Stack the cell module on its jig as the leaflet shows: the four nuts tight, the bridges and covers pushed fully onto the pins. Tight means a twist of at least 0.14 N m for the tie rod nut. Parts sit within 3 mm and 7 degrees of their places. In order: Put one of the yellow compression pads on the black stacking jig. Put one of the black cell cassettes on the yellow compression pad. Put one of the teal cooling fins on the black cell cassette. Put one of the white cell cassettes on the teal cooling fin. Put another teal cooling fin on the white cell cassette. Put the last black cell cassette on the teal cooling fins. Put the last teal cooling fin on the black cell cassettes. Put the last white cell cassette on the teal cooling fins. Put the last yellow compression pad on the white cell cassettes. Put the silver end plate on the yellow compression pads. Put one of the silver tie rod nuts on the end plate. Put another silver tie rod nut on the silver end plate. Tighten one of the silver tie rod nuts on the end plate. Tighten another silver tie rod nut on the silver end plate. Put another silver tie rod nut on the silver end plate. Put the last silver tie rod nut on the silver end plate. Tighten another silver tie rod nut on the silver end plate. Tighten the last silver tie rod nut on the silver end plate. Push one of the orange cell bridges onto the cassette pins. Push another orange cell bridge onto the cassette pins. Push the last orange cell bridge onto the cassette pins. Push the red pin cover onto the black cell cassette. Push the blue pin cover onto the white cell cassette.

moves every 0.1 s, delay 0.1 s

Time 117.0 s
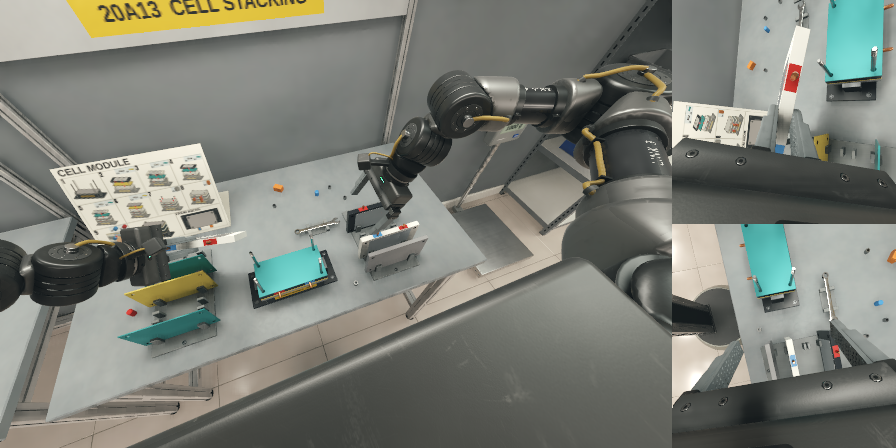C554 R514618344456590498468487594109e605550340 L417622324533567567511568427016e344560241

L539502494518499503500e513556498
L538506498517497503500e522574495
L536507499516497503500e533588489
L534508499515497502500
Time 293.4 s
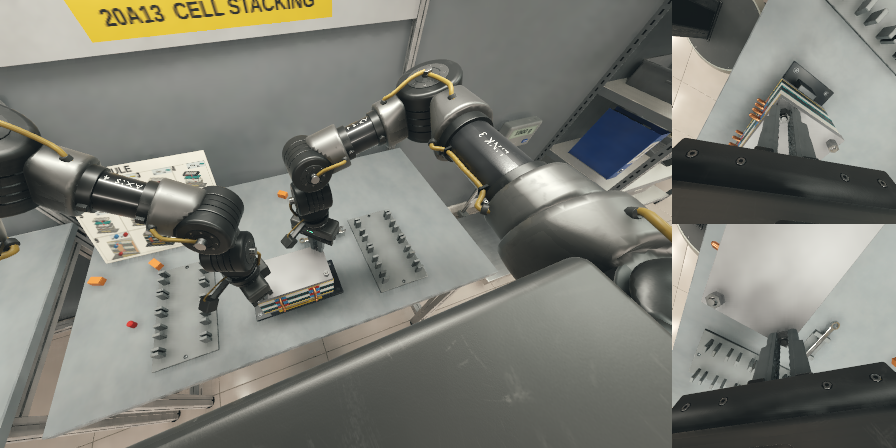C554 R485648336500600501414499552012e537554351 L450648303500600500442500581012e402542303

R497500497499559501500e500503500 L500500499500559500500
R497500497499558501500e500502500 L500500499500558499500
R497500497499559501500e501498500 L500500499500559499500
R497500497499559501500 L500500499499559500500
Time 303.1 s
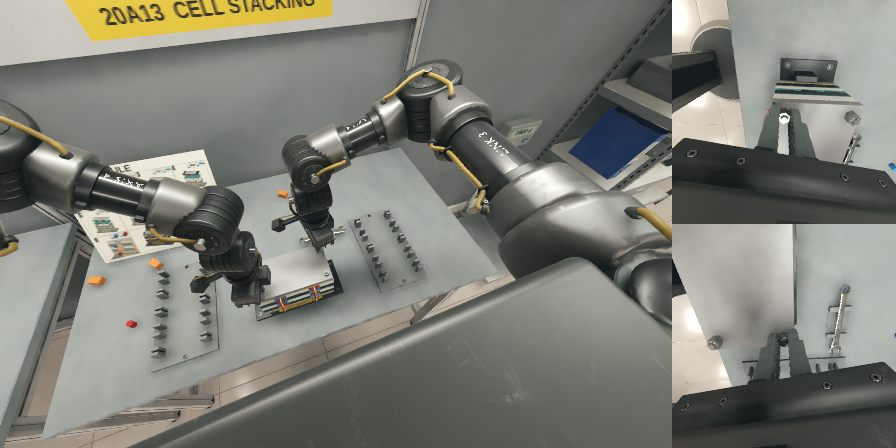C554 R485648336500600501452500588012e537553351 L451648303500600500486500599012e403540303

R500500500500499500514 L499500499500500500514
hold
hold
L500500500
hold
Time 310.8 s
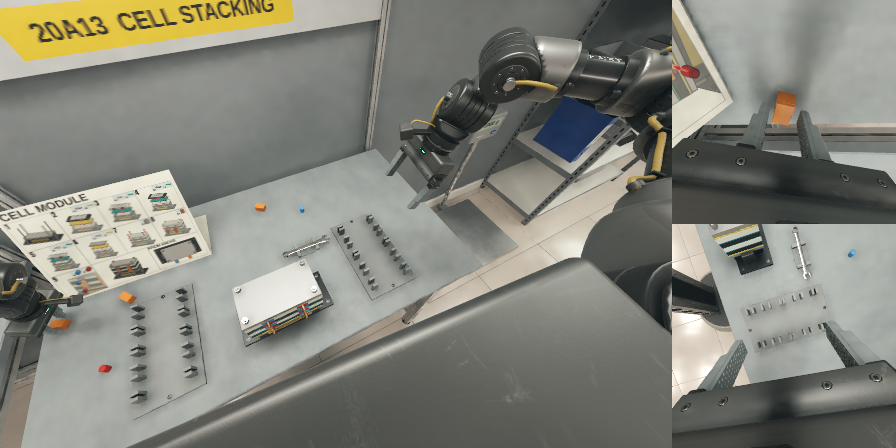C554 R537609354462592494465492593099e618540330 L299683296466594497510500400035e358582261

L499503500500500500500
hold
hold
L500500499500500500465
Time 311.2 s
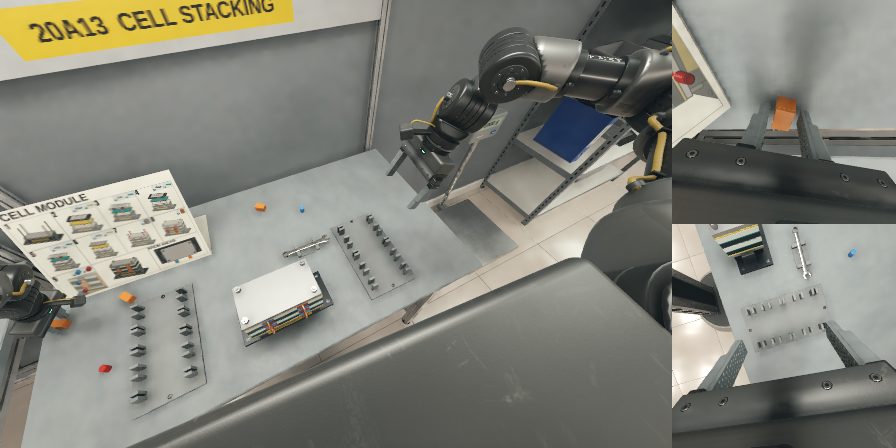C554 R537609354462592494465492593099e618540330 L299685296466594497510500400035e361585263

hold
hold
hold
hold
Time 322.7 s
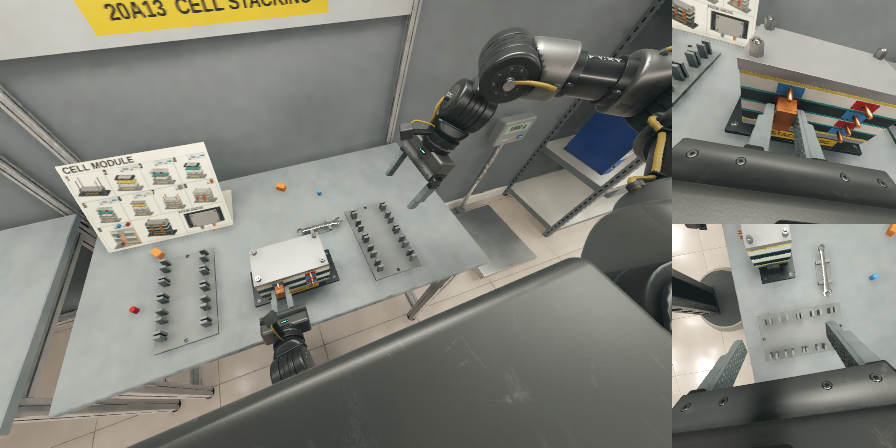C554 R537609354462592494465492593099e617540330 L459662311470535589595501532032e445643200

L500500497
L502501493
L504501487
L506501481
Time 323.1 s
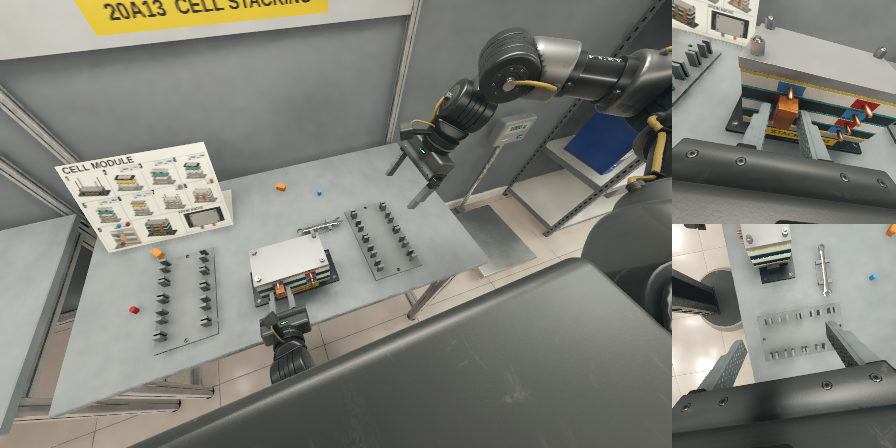C554 R537609354462592494465492593099e617540330 L460662310470535589595500531034e445643199

L504500482
L500500488
L494500495501500500500
L486500498
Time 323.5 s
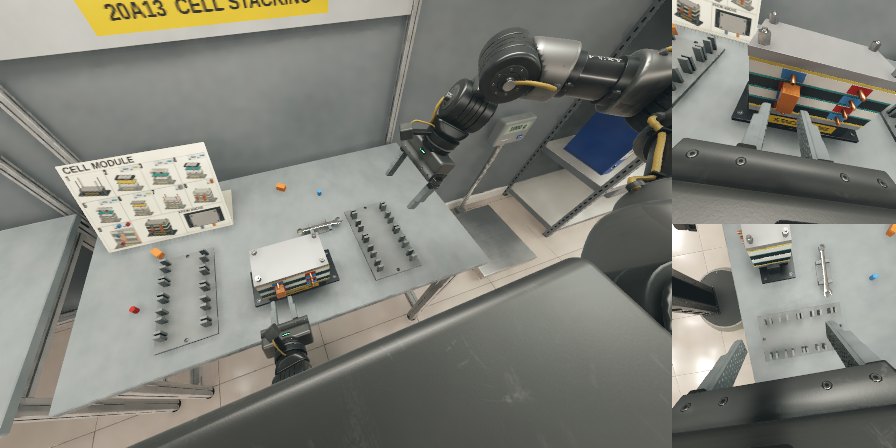C554 R537609354462592494465492593099e617540330 L461662304470535589595501531034e445642194

L484500501
L487500505
L493500507
L496500508
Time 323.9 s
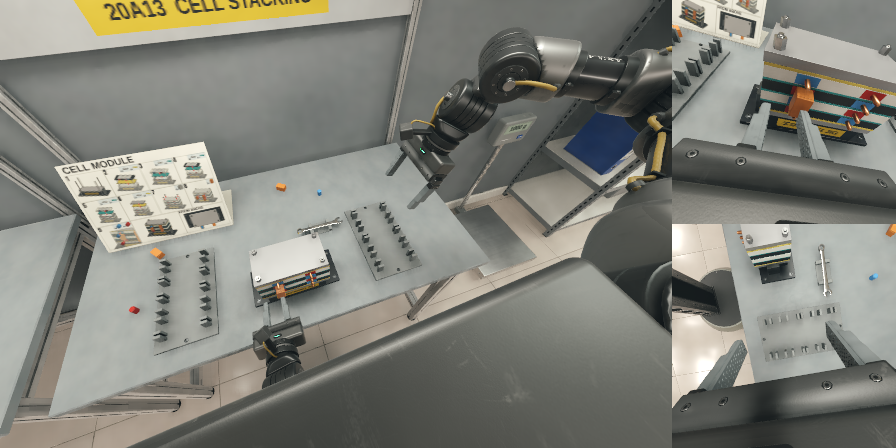C554 R537609354462592494465492593099e618540330 L456662304470535589595500531034e441642193

L498500506
L499500505
L500500503
L501500499
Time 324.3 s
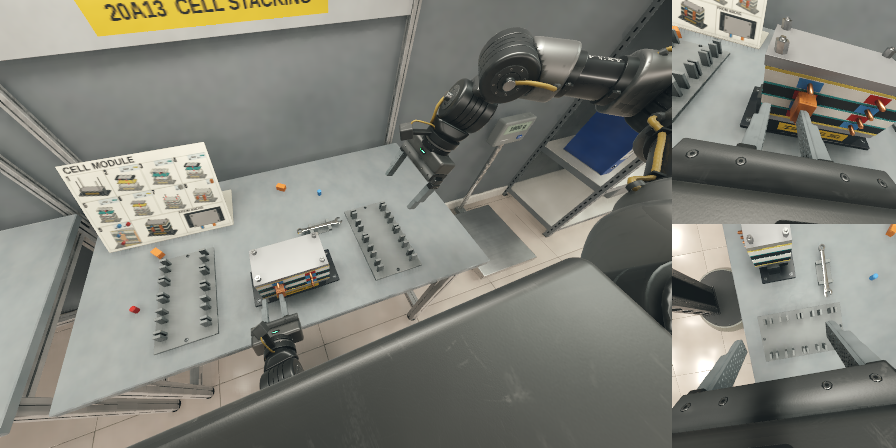C554 R537609354462592494465491593099e617540330 L455662306470535589595500531034e440643195

L503500494
L504501490
L504500490
hold
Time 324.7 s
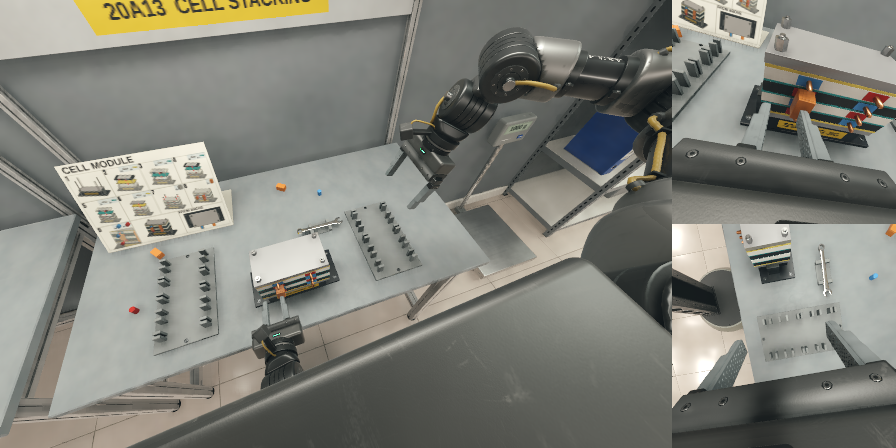C554 R537609354462592494465492593099e617540329 L456662303470535589595500531034e441642192

hold
hold
hold
hold
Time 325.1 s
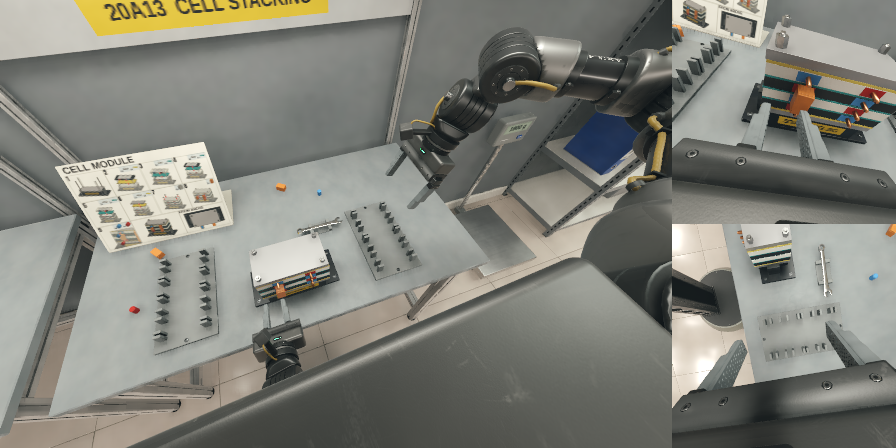C554 R537609354462592494465492593099e617540330 L457662302470535589595500531034e441642191

R496503502501495499460 L498495499502502501540
R491508505502489497460 L495490499504505501540
R482516512504479494460 L488480501509510502540e456500496
R474522519506471492460 L482471504514515503540e435497497
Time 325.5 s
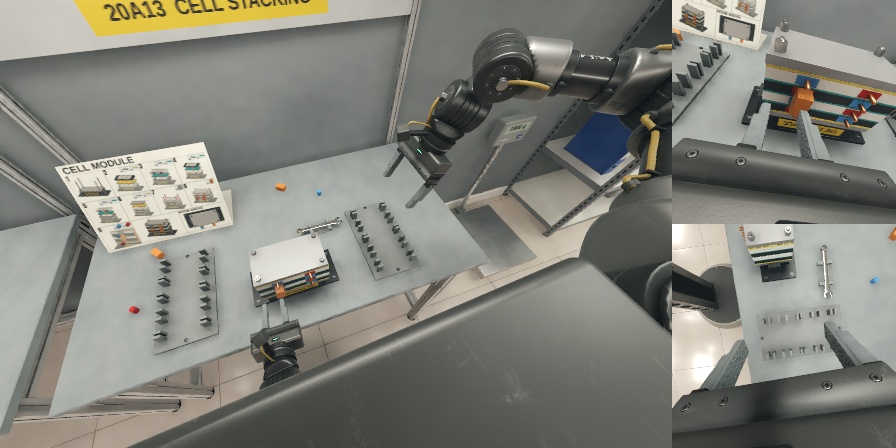C554 R535610355464593493459491591088e614539333 L455660302473532591596500529036e438642191

R468527524508464491472 L478463504518520504540e417491499
R466530525509461490500 L476460504520522504535e411483502
R466531526510459491500 L477459502521523504500e410475506
R466531527511459492500 L478459501520524505500
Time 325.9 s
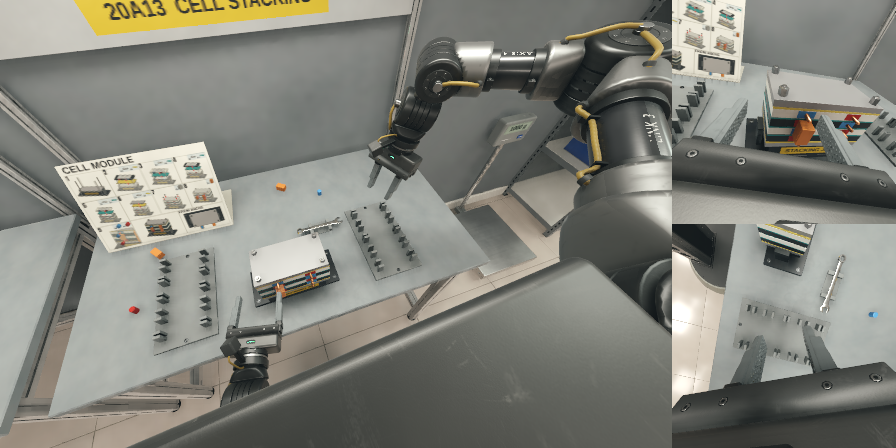C554 R525620363479597488423491563046e593538345 L449647303494511599600501506094e410639190

R466532528513459494500 L480462500518525507500
R466532529514460497500 L481466499515526508500
R465533528514460498500e451510506 L482469497513527509500
R464533529514460499500e455512504 L482470495511527511500
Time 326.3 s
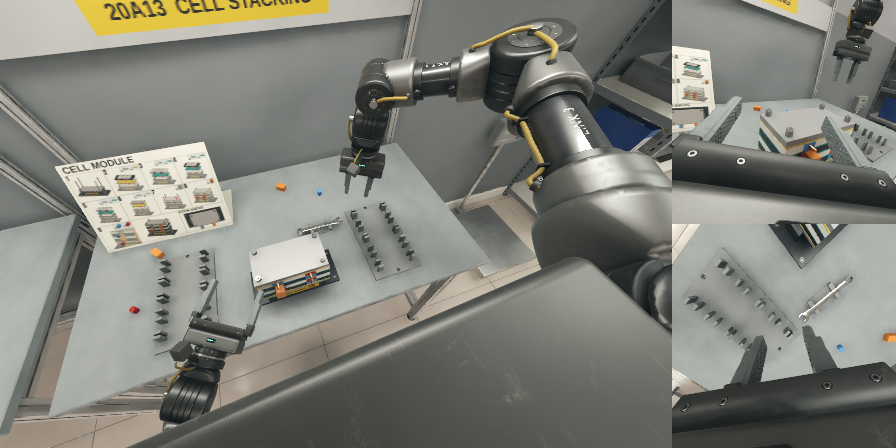C554 R512633374493600496401493511046e568541352 L441632304527488596596511475100e379625195

R463534529514459501500e461515502 L482472494510527512500
R463535528513460504500e469521500 L481475494508527513500
R463536527512461506500e473524499 L480479494504526515500
R462535528512461508500 L478480494501525518500
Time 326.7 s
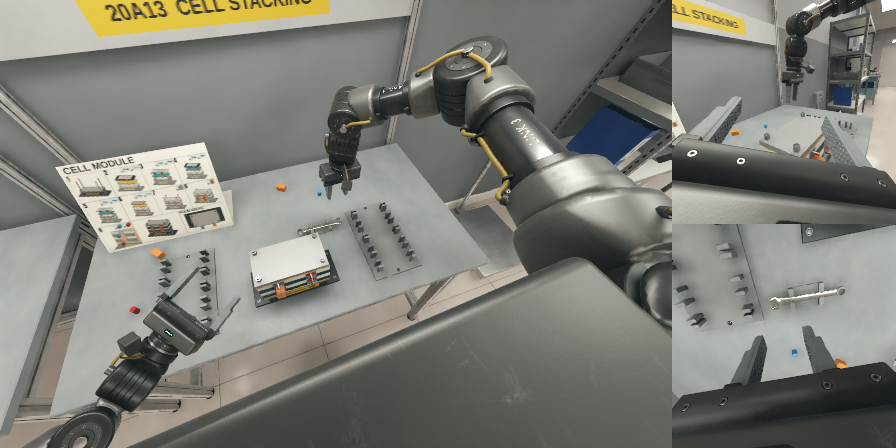C554 R497646385491599509410496457046e551547353 L433622302561483578578530446100e358605201

R464533526512462508500 L477484494499524520500
R467531522510465508500e481535495 L475486494497522521500
R474523517508473507500 L471488495494519523500
R483516512505483505500 L469490496491516524500
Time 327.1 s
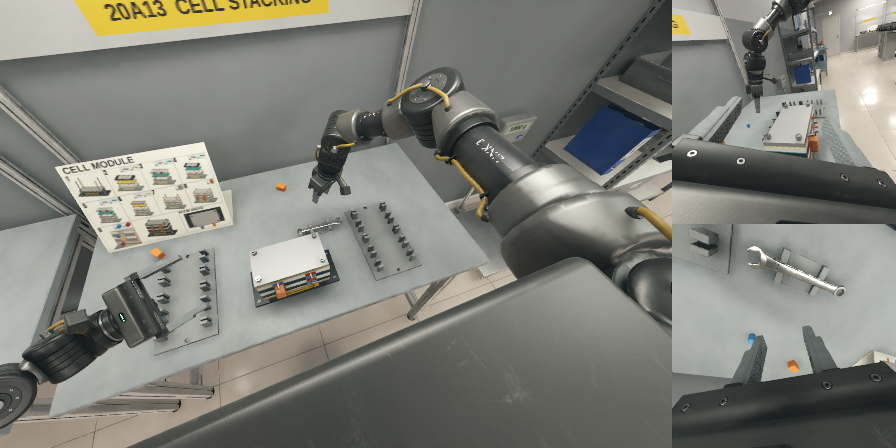C554 R483659395476596514443498418046e541559352 L424615299584502554548546425100e346584205

R492506507503492503500 L468491497488512525500
R498502502502497501500 L467493498487509526500
L466493499485504527500
L466494500484499526500
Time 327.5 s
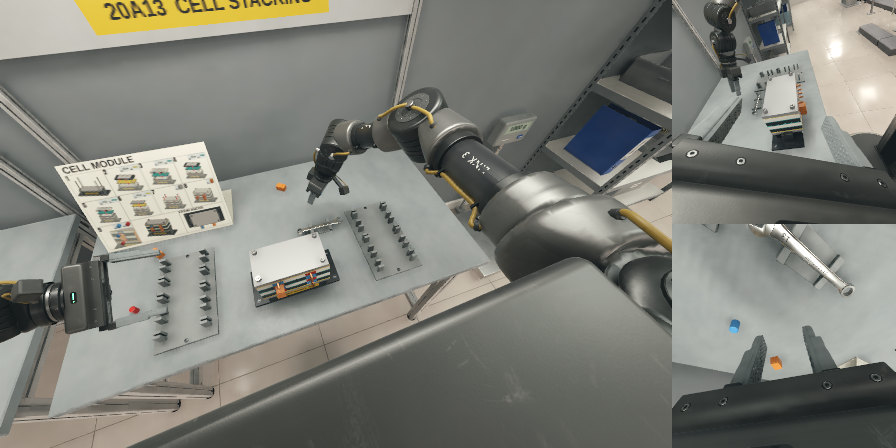C554 R478663398469594515457500410046e538564350 L412612298586537537518545412100e341570210

L466494501483495525500
L467496501483492524500
L470497502483488522500
L475498502483485520500e500484526
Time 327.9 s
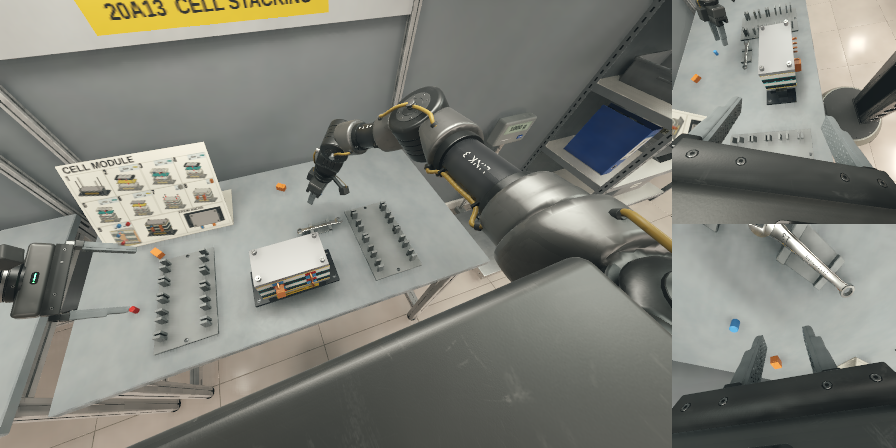C554 R478663398469594515457501410046e538564351 L398609298566569529511529405100e340562217

L479499502484483518500e500480528
L482499502486483516500e501477525
L486500502489486512500e501482522
L491500501493490508500e501489515
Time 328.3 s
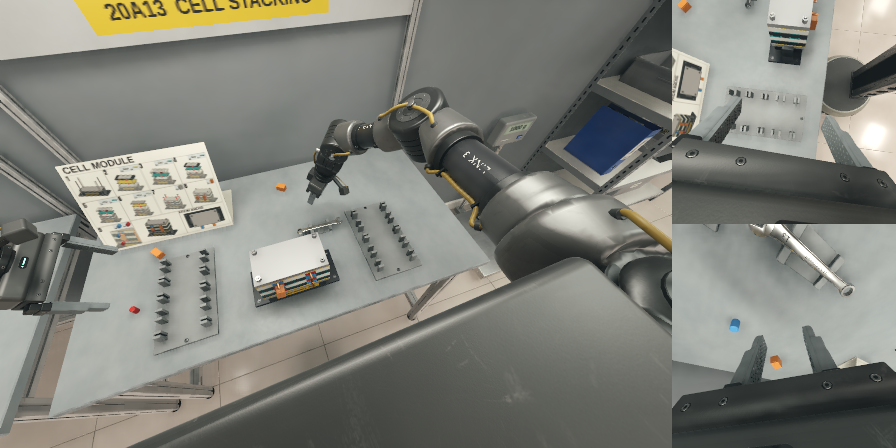C554 R478663398469594515457501410046e538564351 L389609299541588524527513405100e340555226

R500500500 Le501494509
L499499500499498502500
hold
hold
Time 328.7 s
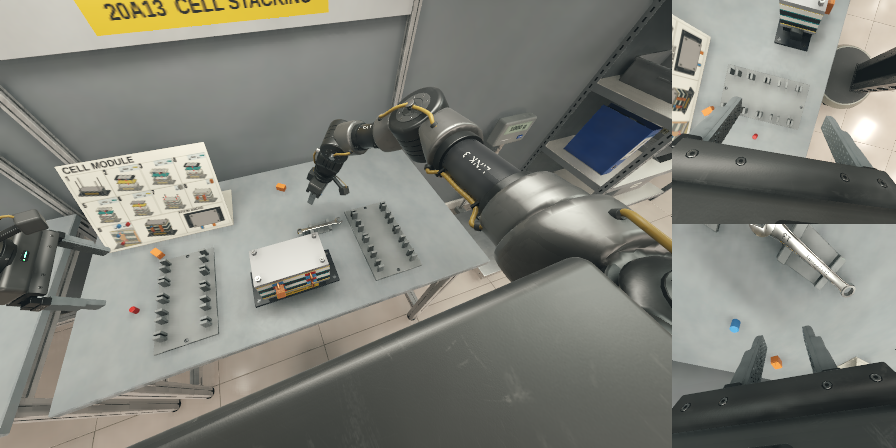C554 R478664398469594515457500410046e538564351 L387609299532592521535509407100e340552229

hold
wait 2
R501500500 L501501500
hold
hold
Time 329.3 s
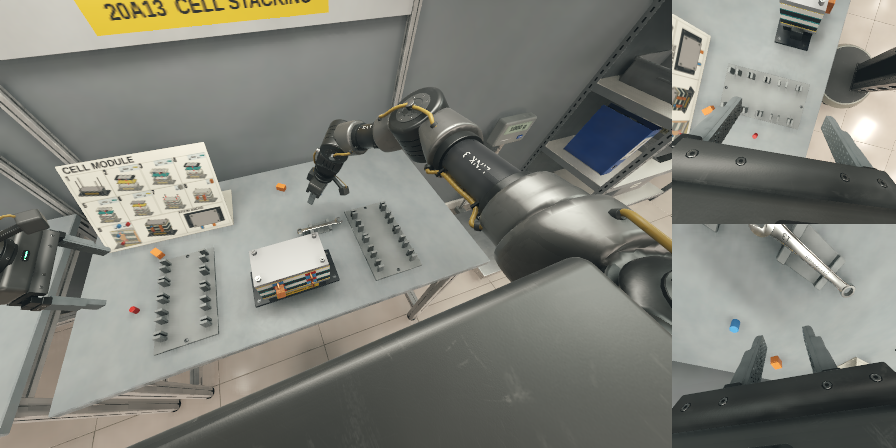C554 R478664398469594515457501410046e538564351 L387609299532592521535509407100e340552230

hold
B504500501
R500500500 B514500506
B528500512
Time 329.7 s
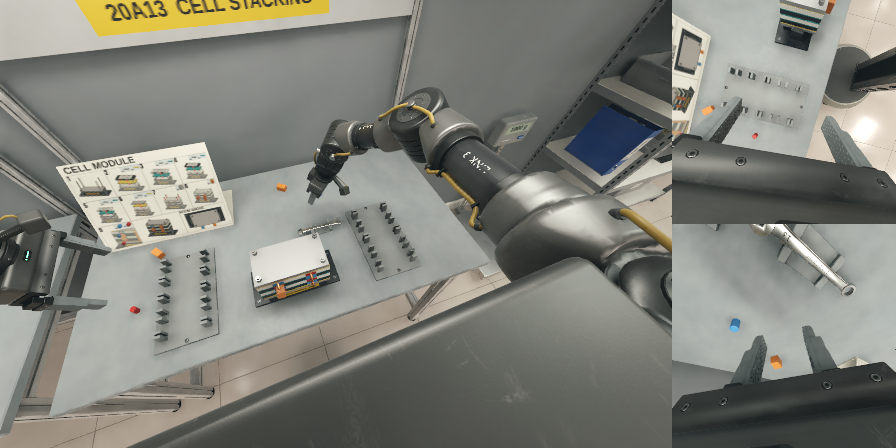C554 R478663399469594515457501410046e538564351 L387609299532592521535510407100e340552231

B542500515
B552501518
B556501521
B555501521
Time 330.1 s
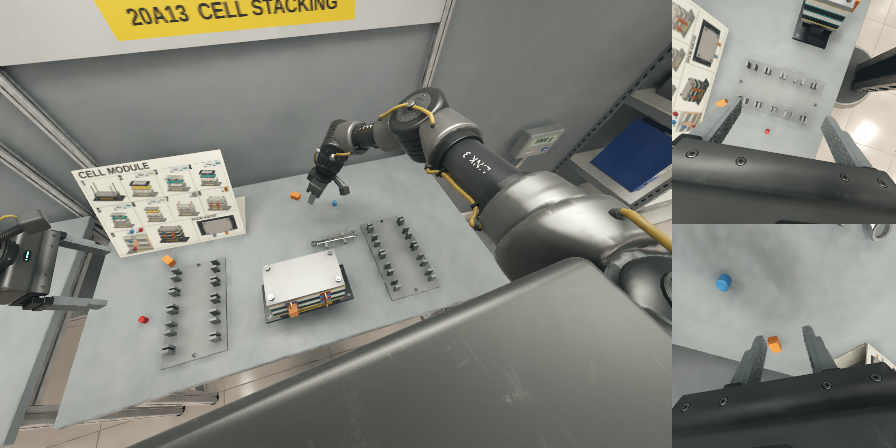C554 R478664398469594515457501410046e541564347 L387609299532592521535509407100e341552229

R500498498 B550500519
R501497497 B540500517
L502498496 B527500512
hold
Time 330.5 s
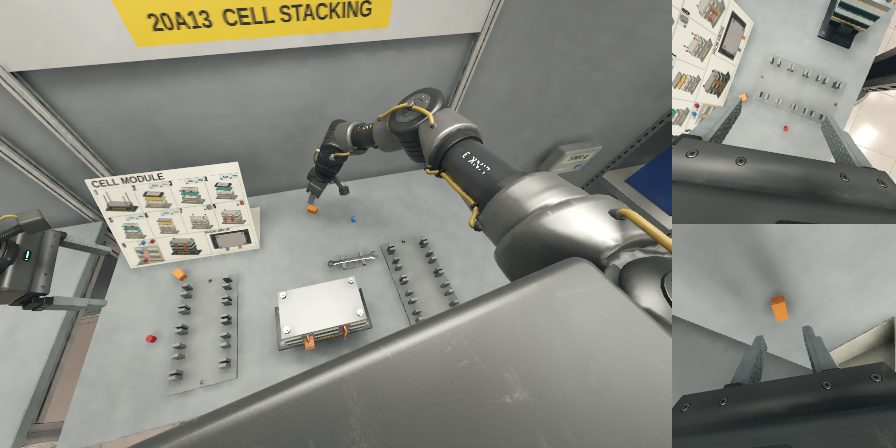C554 R479664398469594515457500410046e540564348 L387610299532592521535509407100e341552228

hold
hold
hold
hold
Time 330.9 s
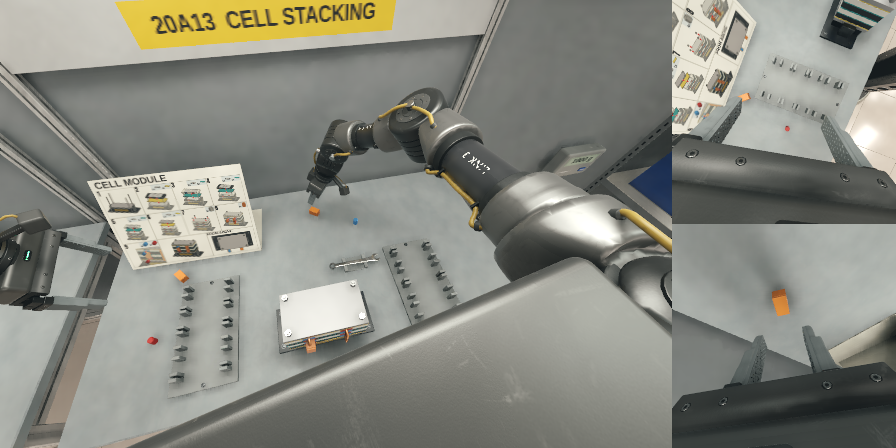C554 R478663399469594515457501410046e538564351 L387609299532592521535509407100e340552231

hold
hold
hold
hold
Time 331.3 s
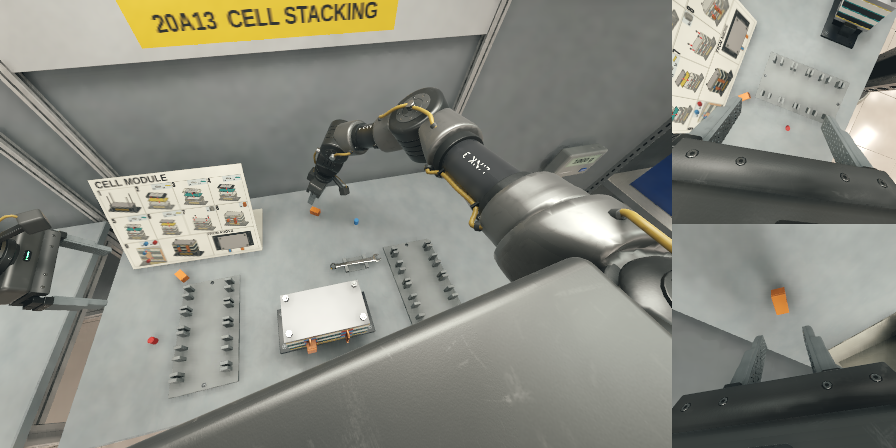C554 R479664398469594515457500410046e539564350 L387610299532592521535509407100e341552229

R501503499
R500510500
R499520500e496520495
R500525500
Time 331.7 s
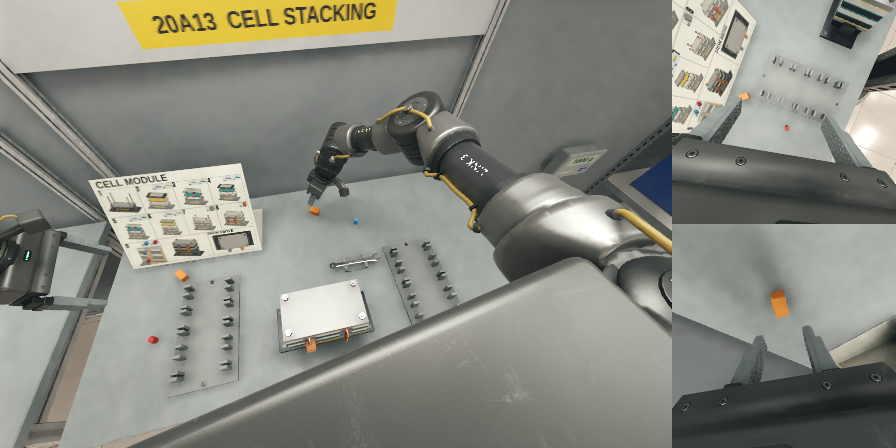C554 R478666399469594515457501410046e537565350 L387609299532592521535509407100e340552230

R501523500
R501515500
R501508499
hold
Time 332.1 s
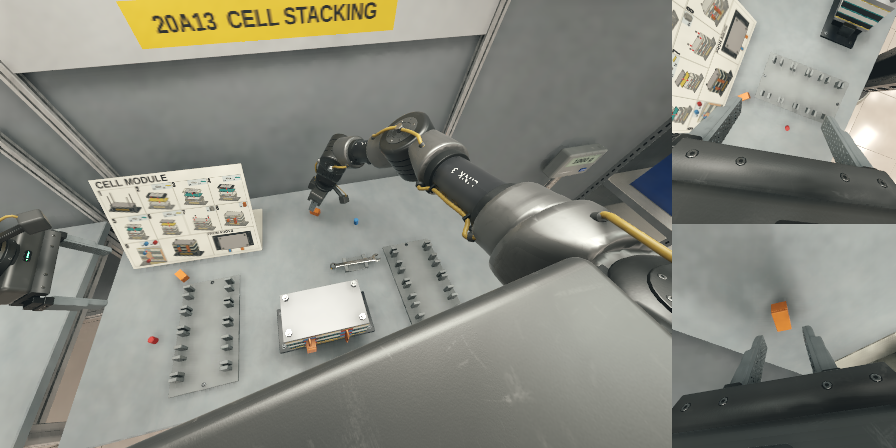C554 R479674398469594515457500410046e535573348 L387609299532592521535509407100e340552230

R500500501
hold
hold
R500503500500500500489
